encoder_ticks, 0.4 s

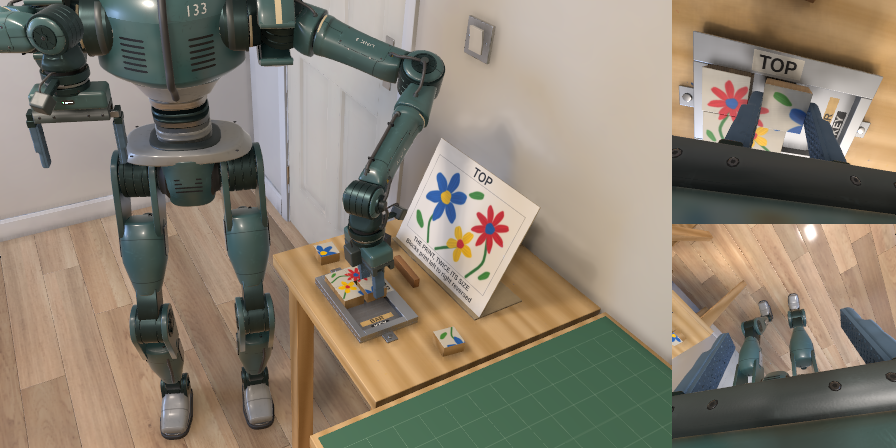R joints 105 39 -88 112 -75 96 -106, 395 -129 1147, 0 0 -100, 0 -100 0, 110. L joints 68 60 -97 94 70 -71 148, 424 362 843, -4 14 -99, 95 31 1, 43. Torso joints 475. Base. Camera 1357 113 1666, -80 15 -58, 16 99 3
3244,2495,1047,3321,1198,3143,839,110,2817,2728,940,3122,2850,1238,3737,43,475,0,0,2048

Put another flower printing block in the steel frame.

3244,2494,1047,3320,1198,3143,838,110,2799,2716,939,3101,2845,1260,3732,30,475,0,0,2048
